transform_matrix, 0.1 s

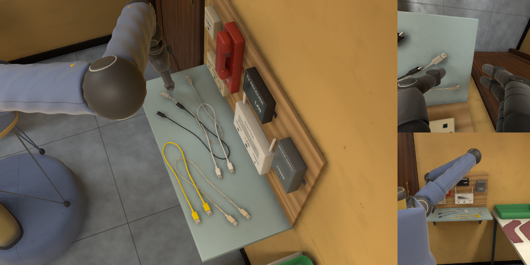R 582 -457 47, 24 6 -97, 48 86 17, 79, tips 0 -52 177, 15 50 178, -15 50 178. Base. Camera -102 -1177 1238, 41 34 -85, 64 -77 0
matrix: -0.841 0.484 0.241 0.582 0.510 0.858 0.058 -0.457 -0.179 0.172 -0.969 0.047; gripper: 0.079; thumb: 0.000 -0.052 0.177; index: 0.015 0.050 0.178; middle: -0.015 0.050 0.178
base: 0.000 0.000 0.000

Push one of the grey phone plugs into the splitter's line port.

matrix: -0.841 0.484 0.240 0.594 0.510 0.858 0.058 -0.462 -0.178 0.172 -0.969 0.062; gripper: 0.080; thumb: 0.000 -0.052 0.176
